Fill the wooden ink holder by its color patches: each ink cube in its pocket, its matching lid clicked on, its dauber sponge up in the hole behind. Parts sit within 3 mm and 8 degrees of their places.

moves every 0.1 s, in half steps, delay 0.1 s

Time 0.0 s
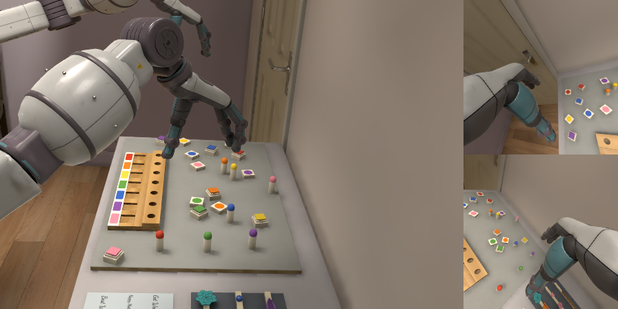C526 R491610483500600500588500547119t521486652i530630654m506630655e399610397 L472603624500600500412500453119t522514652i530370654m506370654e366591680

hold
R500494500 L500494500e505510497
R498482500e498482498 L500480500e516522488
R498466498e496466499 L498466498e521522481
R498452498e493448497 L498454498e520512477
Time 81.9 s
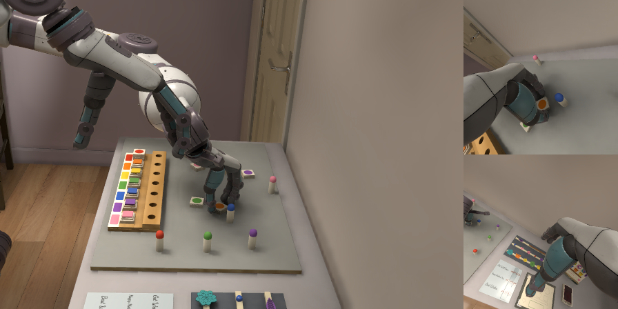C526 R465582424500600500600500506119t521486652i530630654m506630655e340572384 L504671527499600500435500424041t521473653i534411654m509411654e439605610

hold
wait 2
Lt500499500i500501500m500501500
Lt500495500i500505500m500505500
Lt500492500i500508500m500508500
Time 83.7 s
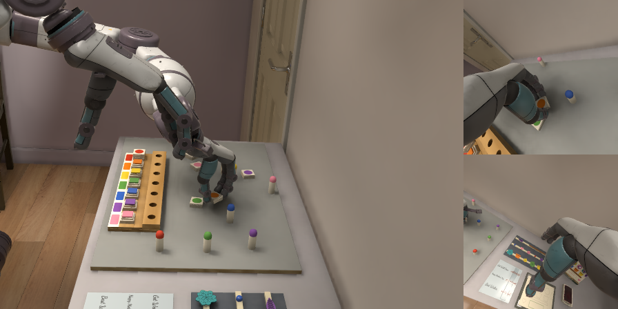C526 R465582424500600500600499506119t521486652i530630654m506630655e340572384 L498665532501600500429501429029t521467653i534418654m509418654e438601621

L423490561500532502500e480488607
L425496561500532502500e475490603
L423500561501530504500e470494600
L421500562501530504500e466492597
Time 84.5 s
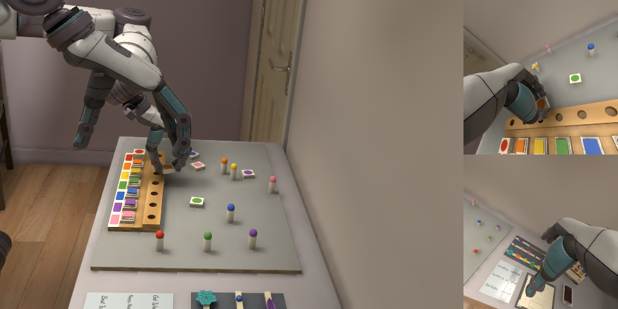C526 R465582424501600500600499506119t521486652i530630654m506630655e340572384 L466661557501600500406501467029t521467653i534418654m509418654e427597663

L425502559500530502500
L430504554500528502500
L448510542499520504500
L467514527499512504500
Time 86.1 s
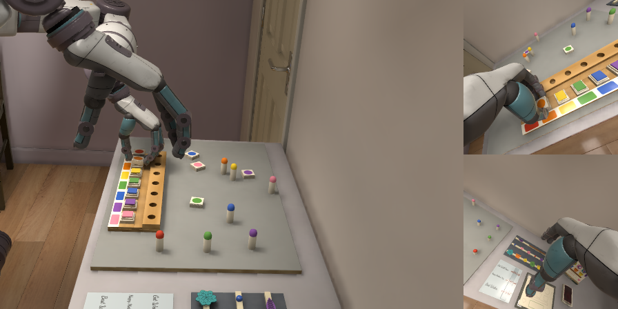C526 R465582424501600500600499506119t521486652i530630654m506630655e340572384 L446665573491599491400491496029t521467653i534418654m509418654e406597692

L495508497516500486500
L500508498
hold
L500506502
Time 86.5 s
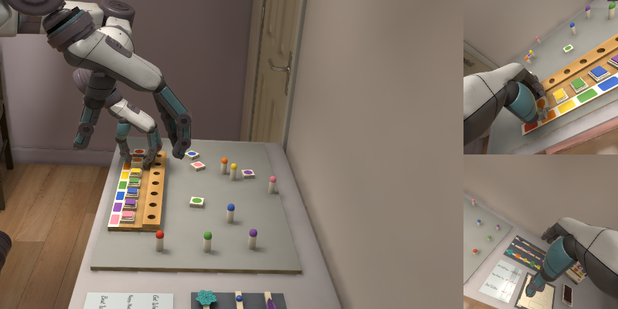C526 R465582424500600500600500506119t521486652i530630654m506630655e340571384 L445666573500600500400500495029t521467653i534418654m509419654e410598687

hold
hold
L500510500t501486496i499506498m499507497
L500516502t503471491i498514496m499514494
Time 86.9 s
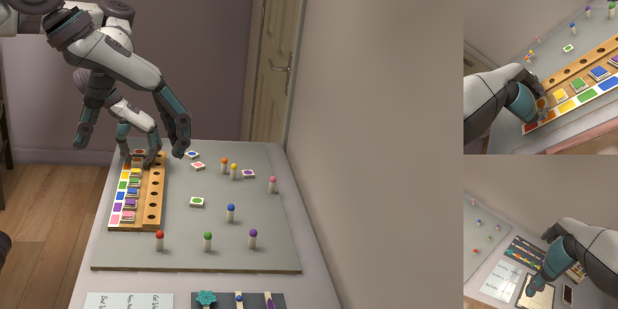C526 R465582424501600500600499506119t521486652i530630654m506630655e340572384 L445666573500600500400500496029t521467653i534418654m509419654e410598687

L500522502t505455481i497522492m498521490
L500528502t506452479i497523492m498522490
Lt506452478m499521491e501508496
L500526502
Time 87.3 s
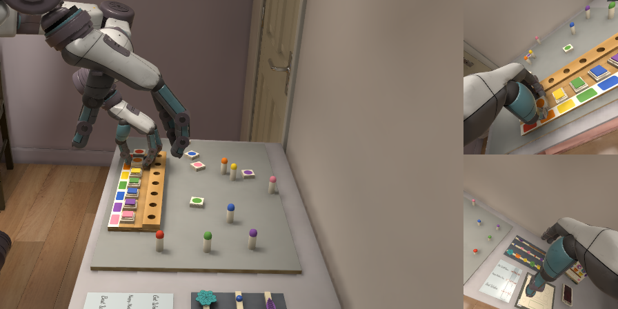C526 R464582424501600500600499506119t521486652i530630654m506630655e340572384 L445668573500600500400500496026t521466653i533420654m508420653e410599687

hold
hold
L500512502t503475492i499512497m499511496
L500502502t500500501i500501500m500501500
L500502502t500501500i499500500m500500499
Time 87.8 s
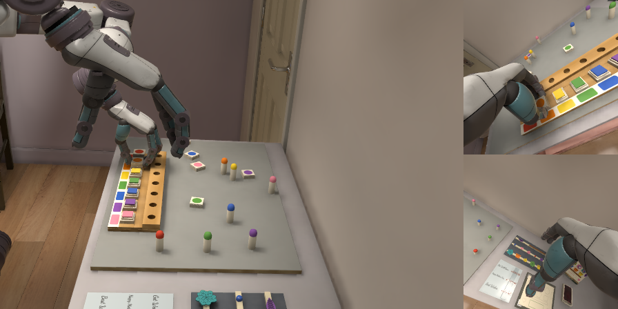C526 R465582424501600500600499506119t521486652i530630654m506630655e340572384 L445667573500600500400500495027t521466653i534419654m509419653e410598687

L500502500i500499500m500499500
Lt500499499i500499500
Lt500500499i500499499m500499500
Lt500504500i500495500m500496500
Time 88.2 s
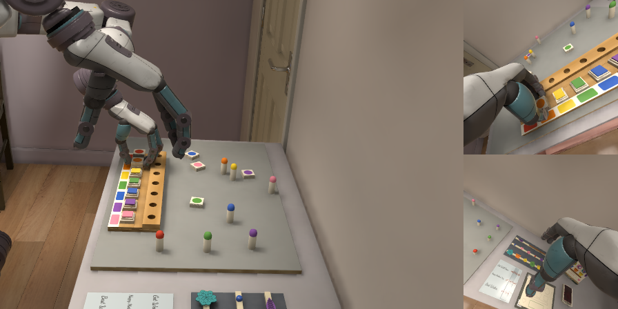C526 R465582424501600500600499506119t521486652i530630654m506630655e340571384 L445667573500600500400500495031t521469653i534417654m509418653e410598687

L500498502t500505500i500493500m500493500
L503480503500502500500m500494501
L506464511500504500500t500501500i500498500m500498501e491470516
L520462535500514500500i500501501e464462544
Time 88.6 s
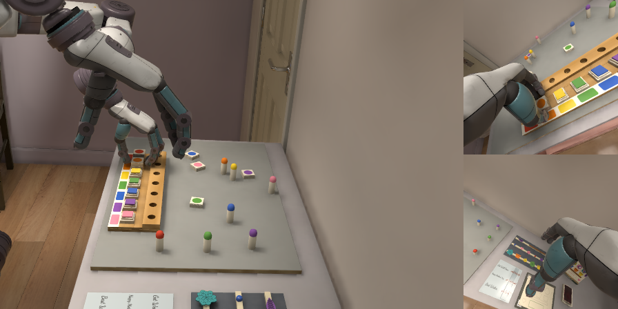C526 R465582424500600500600500506119t521486652i530630654m506630655e340572384 L445666573500600500400500496042t521473653i534411654m509411654e410597687

L534472562500524500500e435466567
L546490582500532500500e413474582
L552508591500536500500e406484579
L555516593498538500500e407488571
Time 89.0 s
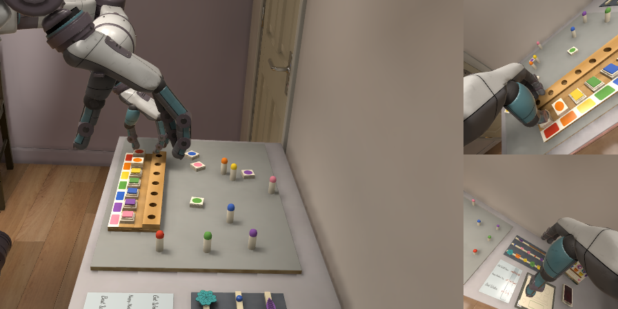C526 R465582424501600500600499506119t521486652i530630654m506630655e340572384 L452660584500600501401500511041t521473653i534412655m509411654e399590699

L555518593498538498500e414488559
L555518593498538498500e428484546
L553518593500536500500
L552516591500536500500
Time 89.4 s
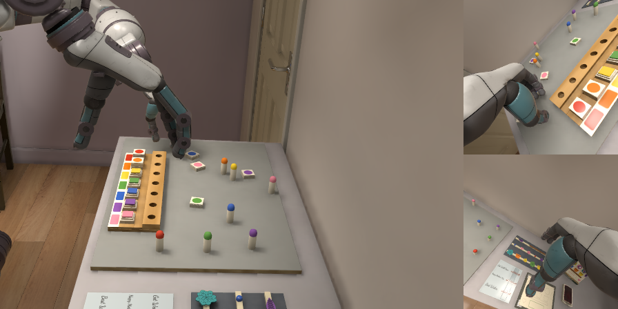C526 R465582424501600500600499506119t521486652i530630654m506630655e340572384 L463664603500600501408500539041t521473653i534412655m509411654e382587712

L549518584498534500500
L538514563498524498500
L525508540500516498500
L510504518500508500500
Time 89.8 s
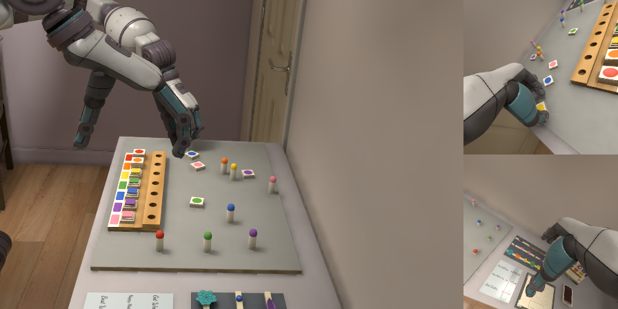C526 R465582424501600500600499506119t521486652i530630654m506630655e340572384 L473667620500600500419500559041t521473653i534412655m509411654e375586716

hold
hold
hold
L500514500
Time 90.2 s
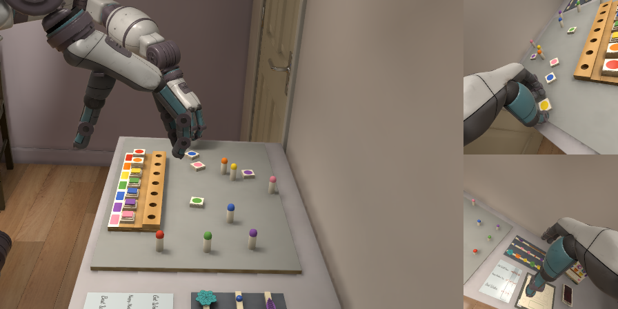C526 R465582424501600500600499506119t521486652i530630654m506630655e340572384 L474668622500600500421500562041t521473653i534412655m509411654e374586716

L500524500502500500500
L500526500e507500496
L500518500e505498497
hold
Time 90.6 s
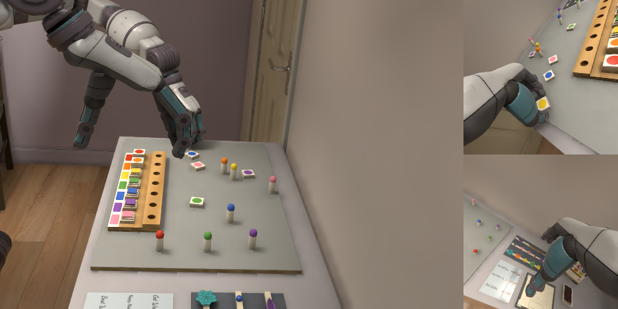C526 R465582424500600500600500506119t521486652i530630654m506630655e340572384 L474671622500600500421500562041t521473653i534412655m509411654e375587715

hold
hold
hold
Lt500498501i500504500m500503501
Lt500494501i500508500m500507501
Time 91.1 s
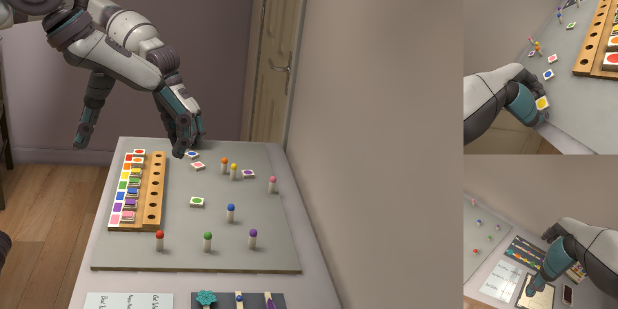C526 R465582424501600500600499506119t521486652i530630654m506630655e340572384 L474672622500600500421500562041t521473653i533412655m509412654e375587715

Lt500491500i500511500m500509500
Lt500488499i500507499
Lt500498499m500506499
Lt501495499i500503499m500502499
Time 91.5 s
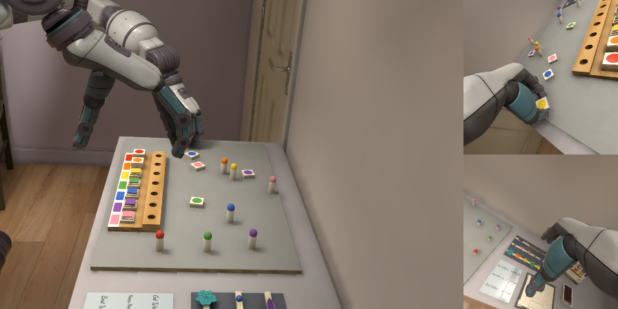C526 R465582424501600500600499506119t521486652i530630654m506630655e340572384 L474672622500600501421500562030t521470654i534420655m509419655e375587715

Lt501491498i499504499m499503498
Lt501487497i499505499m499504498
L496500491500498500500
L490492473500492500500
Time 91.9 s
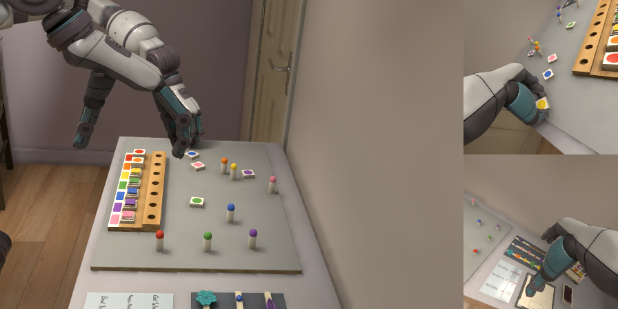C526 R465582424501600500600499506119t521486652i530630654m506630655e340572384 L474672622500600501421499561029t521469653i533421655m509420654e375587715

L479482449500484500500i500506499
L468470425500476500500
L460466408500470500500
L459464402500468498500e549502471
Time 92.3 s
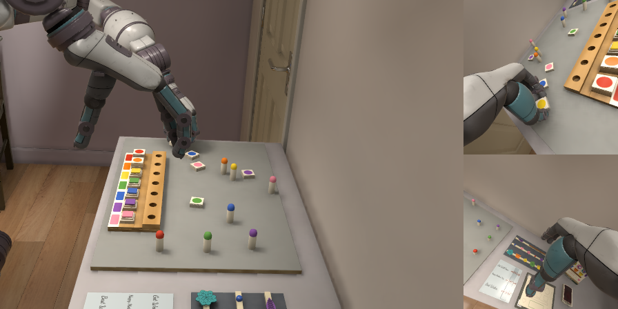C526 R465582424500600500600500506119t521486652i530630654m506630655e340571384 L469668610499600501414499550029t521469653i534421655m509420654e378587714

L459466402500468498500e561496462
L459464404500470500500
L457470403500470502500
L457474403500468500500e587504430
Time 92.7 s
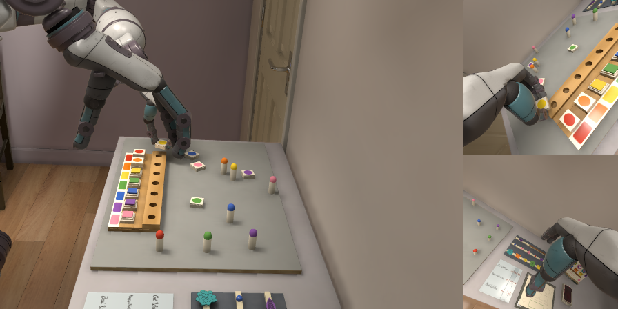C526 R465582424500600500600500506119t521486652i530630654m506630655e340571384 L460660590500600500404500529029t521469653i534421655m509420654e390587706

L459488402500468500500e594508414
L459504402500468500500e597518400
L460520410500470502500e589526399
L467526423500476502500e573530403
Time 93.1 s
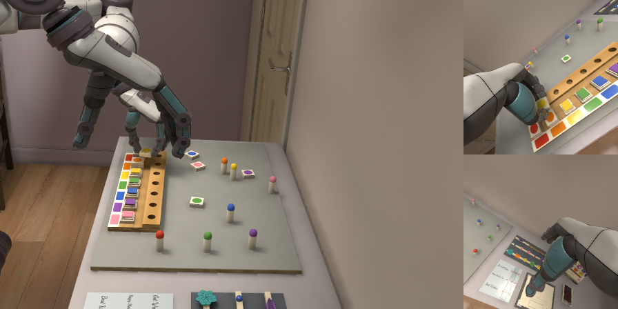C526 R465582424500600500600500506119t521486652i530630654m506630655e340571384 L451659570500600500400500506029t521469653i534421655m509420654e409590689

L476526446502482500500e552528428
L487518470
L494512489500496500500
hold
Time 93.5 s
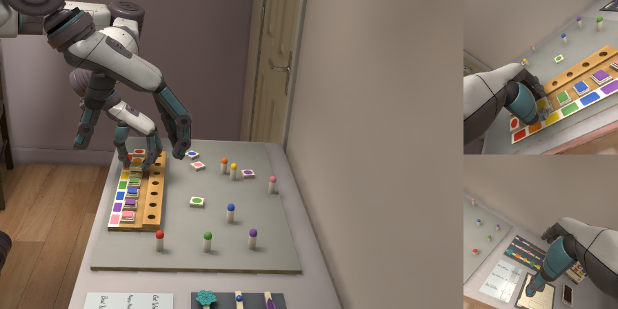C526 R465582424500600500600500506119t521486652i530630654m506630655e340571384 L447663560500600500400500495029t521469653i534421655m509420654e420595674

hold
hold
hold
L505502505488498509500
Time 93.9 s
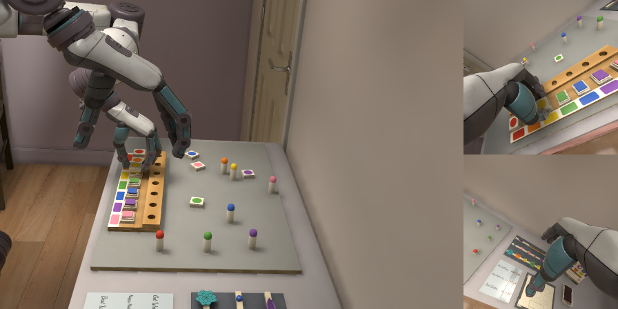C526 R465582424500600500600500506119t521486652i530630654m506630655e340572384 L446664560500600500400500494029t521469653i534421655m509420654e421596673

L508506509475494516500
L508508509480494512500
L503510503491498506500
L497506497t501489498i498507498
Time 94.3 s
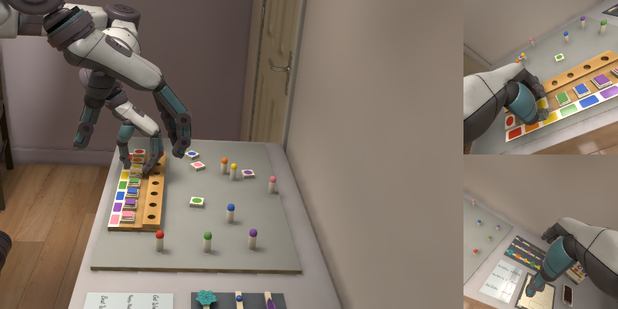C526 R465582424501600500600499506119t521486652i530630654m506630655e340572384 L447665560492599488401491492029t521469653i534421655m509420654e416599680

L494504493502500498500
L494504493512500489500e521492473
L494506493519500484500e532490456
L497506495516500486500
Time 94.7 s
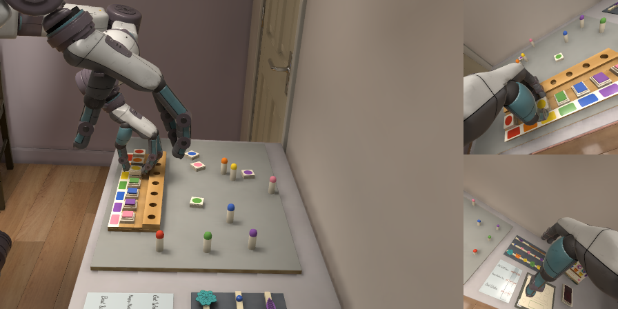C526 R465582424501600500600499506119t521486652i530630654m506630655e340572384 L447666560497600493400496492029t521469653i533421655m509420654e417599678

L500508498
hold
L500506502
hold
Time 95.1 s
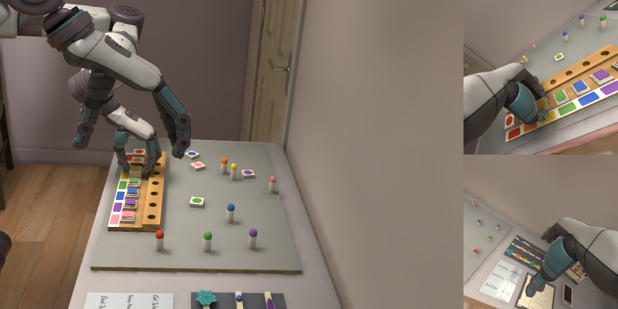C526 R465582424501600500600499506119t521486652i530630654m506630655e340572384 L447666559501600498400501491028t521469653i533421655m509420654e420598673

hold
L500510500t502484496i499508497m500506498
L500516502t503469491i498516495m500513495
L500522502t506453481i497523491m499521491
L500526502t506450479i497525490m498522490
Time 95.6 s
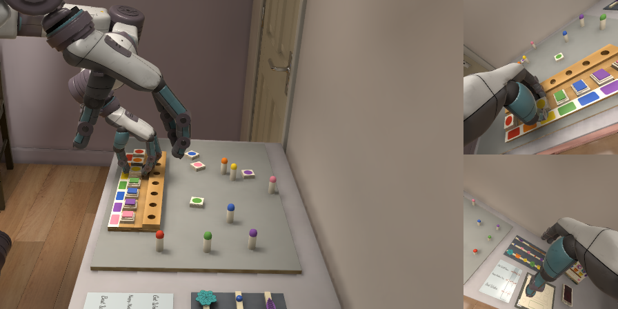C526 R465582424501600500600499506119t521486652i530630654m506630655e340572384 L447667559501600498400501491027t520468653i533422654m509420654e420599673

L498528502t507451479m498522490
Li497524491
hold
hold
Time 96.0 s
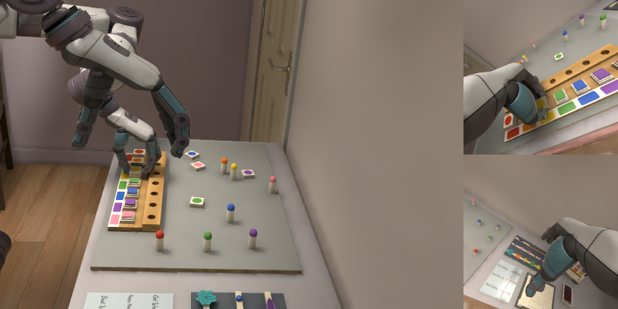C526 R464582424501600500600499506119t521486652i530630654m506630655e340572384 L447667559502600497400501491026t520468653i533422654m509421653e420600674

L500512502t505462486i497518494m499517493
L500502502t501486497i499506498m499506498
L500502500t500501500i501500500m499500500e502494500
L500502500i501500500m500500499
Li500499500m500500499
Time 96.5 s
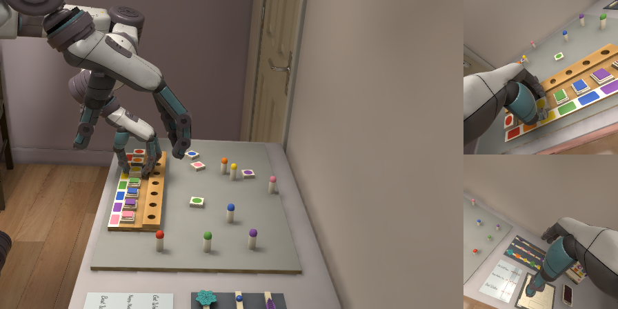C526 R465582424500600500600500506119t521486652i530630654m506630655e340572384 L447667559501600498400501491029t520469653i534421654m509420654e420599674

Lt500500499m500499500
Lt500502499i499497499m500497500
L500498500t500505500i500492500m500493501
L500490500t501504501i500491500m500493501
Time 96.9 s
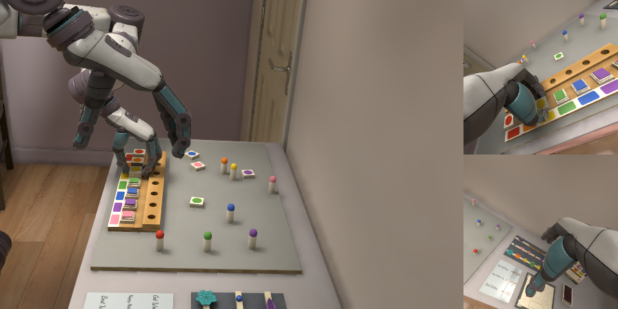C526 R465582424501600500600499506119t521486652i530630654m506630655e340572384 L446667559501600498400501491033t520471652i533419654m509418654e420599673

L504480499t501501501i500495501m500496501
L514470491500502500500t501499500i500499500m500499500
L533464481500504500500t501498500
L556470464500508500500e520472471
